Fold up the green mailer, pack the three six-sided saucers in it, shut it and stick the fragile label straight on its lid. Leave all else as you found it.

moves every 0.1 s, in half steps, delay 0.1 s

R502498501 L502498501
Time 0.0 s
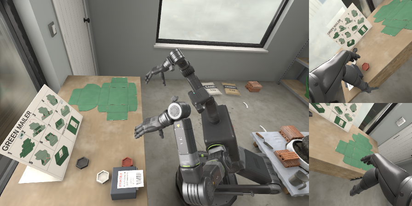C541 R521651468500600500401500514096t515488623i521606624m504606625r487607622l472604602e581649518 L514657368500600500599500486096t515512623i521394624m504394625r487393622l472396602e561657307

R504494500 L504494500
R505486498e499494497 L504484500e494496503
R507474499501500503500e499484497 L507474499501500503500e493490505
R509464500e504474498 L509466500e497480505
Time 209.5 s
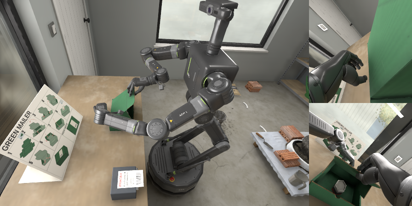C541 R487660443446583489418445483000t516537624i523550626m504550625r487548622l473549610e507635526 L444693434489594532530534411026t515478625i521435626m504439626r487436621l473436609e524646367

R536540502497500517500 L522498501t500493500i500506500m500506500r500505500l500505500
R514518499499500506500 Lt500493500i500506500m500506500r500505500l500505500
L503498499t500493500i500506500m500506500r500505500l500505500
Lt500493499i500506499m500505499r500505500l500505500
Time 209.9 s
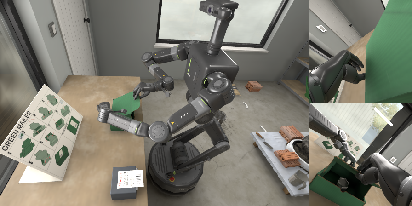C541 R491665443439578488423438484000t516537624i523550626m504550625r487548622l473549610e509640525 L447693434489594532530534411010t515470625i521442626m504447626r487442622l473442609e526648365

Lt500493499i500506499r500505500l500505500
R500502500t502525490i496486494m501494498 Lt499494500i500506500r500505500
R505512498502500488500t500511497i498494498m500497499r500498499e498498499 Lr500504500
R513526498505500475500t500499500i501500500m499500500r500501500e501502498 Lt500496500
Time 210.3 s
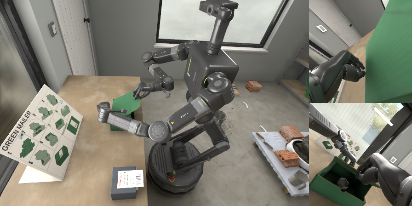C541 R492665443441580488422440484000t515537625i520551626m504550625r487548622l473549610e509640525 L447693434489594533530534411000t515463625i521448626m504450625r487448622l473447609e526648365

R513530498505500475500t501499500i503501500m500501500l500501500 Lt500494500
R509524500504500481500t501500499i502504500m500502499r500502500l500503500 Lt501493498i500504499m500502500
R506520501504500481500t500502499i501503500m500503500r500503500l500504500 Lt502485494i500509496m500504498
R504522500504500477500t499501499i501506500m500505500r500505500l500505500 Lt501492497i500505498m500502499
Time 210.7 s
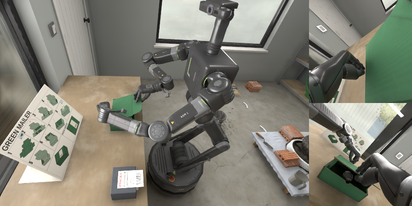C541 R494670443452587490415451483007t517530625i523552626m504552625r487550622l473551609e509641525 L446693434489594533530534411000t515459625i521449626m504450625r487449622l473447609e526648365

R503524499506500473500t499497499i501515499m500514501r501511500l500512500 Lt500497499i500502499m500500499
R502524501507500472500t498492498i500520496m500520499r501515500l500519500 Li499503499
R502522501508500470500t498486498i498529496m501525499r500518500l499517500e497494505
R502522501505500471500t498479498i496525497m501526498r500517500l500516500e497492505
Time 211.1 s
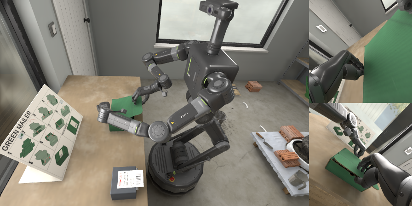C541 R495676443469595494407468481030t515523624i524568624m504569625r488563622l473566610e510642526 L446693434489594533530534411000t515459624i521449626m504450624r487449622l473447609e526648365

R500520500505500471500t500482500i498516501m501518500r500522499l500520500 Lm500501500
R498518499506500469500t500484501i499509502m500512501r500527498l500518499
R498516499506498469500t501486501i500507503m499510502r500525498l500516496
R498514499505500471500t500485499i500512501m499514501r500520498l500513494
